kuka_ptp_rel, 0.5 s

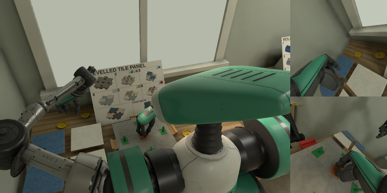R joints 103 32 -110 98 -49 44 120, 420 34 62, -4 9 -100, -24 97 9, 0, tips 15 40 124, 23 52 125, 6 55 125, -10 41 59, -21 41 54. L joints 131 61 -117 109 70 -99 104, 507 341 217, 1 1 -100, -47 -88 -1, 15, tips 15 -26 124, 15 -68 125, 6 -44 74, -10 -40 66, -21 -39 59. Torso joints 249. Base. Camera -228 250 798, 76 -25 -60, -32 -95 0

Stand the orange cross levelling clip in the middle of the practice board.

R: PTP_REL {A1 0.09, A2 0.06, A3 0.24, A4 0.06, A5 0.11, A6 0.08, A7 -0.04}
R: GRIP(6.0)
R: SET_thumb({thumb_x 1.0, thumb_y -10.7, thumb_z 2.0})
R: SET_index({index_x 0.8, index_y 6.4, index_z 0.9})
R: SET_middle({middle_x -0.1, middle_y 9.3, middle_z 1.9})
L: PTP_REL {A1 0.02, A2 0.07, A3 0.00, A4 0.06, A5 -0.02, A6 0.00, A7 -0.01}
L: GRIP(15.0)
